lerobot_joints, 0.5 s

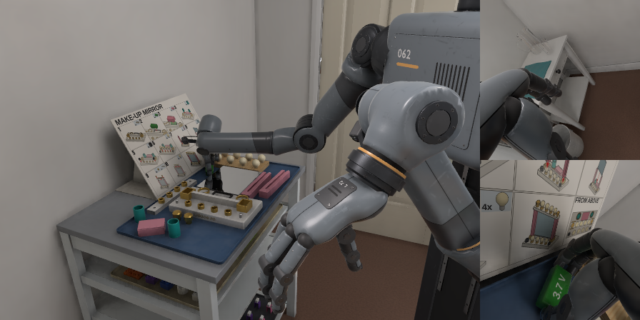R joints 15 26 31 59 -22 -73 75, 417 -701 804, 0 0 -100, -21 -98 0, 52, tips 16 14 123, 27 82 124, 6 82 124, -13 40 64. L joints 5 0 -12 140 -7 -108 9, 453 204 1042, 0 0 -100, -100 0 0, 96, tips 17 13 122, 29 -106 123, 6 -107 125, -18 -107 121. Torso joints 712. Camera 627 522 1346, -24 -89 -38, -96 28 -4
{"right_j1.pos": 15.1, "right_j2.pos": 25.5, "right_j3.pos": 31.3, "right_j4.pos": 58.9, "right_j5.pos": -22.1, "right_j6.pos": -73.2, "right_j7.pos": 74.7, "right_grip.pos": 54, "right_thumb_x.pos": 16.2, "right_thumb_y.pos": 13.6, "right_thumb_z.pos": 123.4, "right_index_x.pos": 26.7, "right_index_y.pos": 81.7, "right_index_z.pos": 124.4, "right_middle_x.pos": 5.6, "right_middle_y.pos": 82.1, "right_middle_z.pos": 123.9, "right_ring_x.pos": -13.2, "right_ring_y.pos": 40.4, "right_ring_z.pos": 64.1, "left_j1.pos": 5.3, "left_j2.pos": 0.5, "left_j3.pos": -12.0, "left_j4.pos": 139.8, "left_j5.pos": -7.2, "left_j6.pos": -108.4, "left_j7.pos": 9.5, "left_grip.pos": 100, "left_thumb_x.pos": 16.9, "left_thumb_y.pos": 12.7, "left_thumb_z.pos": 122.0, "left_index_x.pos": 29.1, "left_index_y.pos": -106.0, "left_index_z.pos": 123.5, "left_middle_x.pos": 5.6, "left_middle_y.pos": -106.9, "left_middle_z.pos": 124.6, "left_ring_x.pos": -18.0, "left_ring_y.pos": -107.0, "left_ring_z.pos": 121.0, "t1.pos": 712.2}

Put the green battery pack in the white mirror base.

{"right_j1.pos": 14.9, "right_j2.pos": 25.4, "right_j3.pos": 31.7, "right_j4.pos": 61.3, "right_j5.pos": -22.0, "right_j6.pos": -75.1, "right_j7.pos": 73.6, "right_grip.pos": 38, "right_thumb_x.pos": 20.2, "right_thumb_y.pos": 48.8, "right_thumb_z.pos": 114.6, "right_index_x.pos": 24.7, "right_index_y.pos": 62.5, "right_index_z.pos": 121.5, "right_middle_x.pos": 5.6, "right_middle_y.pos": 63.9, "right_middle_z.pos": 120.2, "right_ring_x.pos": -13.2, "right_ring_y.pos": 40.4, "right_ring_z.pos": 58.3, "left_j1.pos": 5.2, "left_j2.pos": 0.5, "left_j3.pos": -11.9, "left_j4.pos": 139.9, "left_j5.pos": -7.1, "left_j6.pos": -108.4, "left_j7.pos": 9.4, "left_grip.pos": 100, "left_thumb_x.pos": 16.9, "left_thumb_y.pos": 12.7, "left_thumb_z.pos": 122.0, "left_index_x.pos": 29.1, "left_index_y.pos": -106.0, "left_index_z.pos": 123.5, "left_middle_x.pos": 5.6, "left_middle_y.pos": -106.9, "left_middle_z.pos": 124.6, "left_ring_x.pos": -18.0, "left_ring_y.pos": -107.0, "left_ring_z.pos": 121.0, "t1.pos": 712.2}
